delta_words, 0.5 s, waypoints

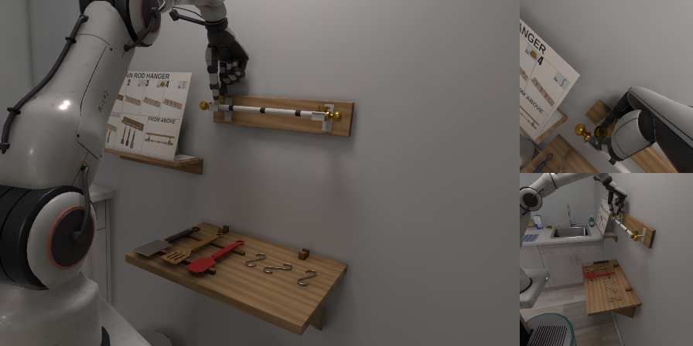R -128 -23 1087, 0 100 1, 34 0 94, 7, tips 22 47 176, 23 86 178, 9 64 89, -14 60 79, -31 60 72. Base. Camera 448, 1 20 98, 100 -7 0

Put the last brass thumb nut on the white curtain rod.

R down 3 close 7t501515496i501486495m500500500r500500500l501500500 B500500500
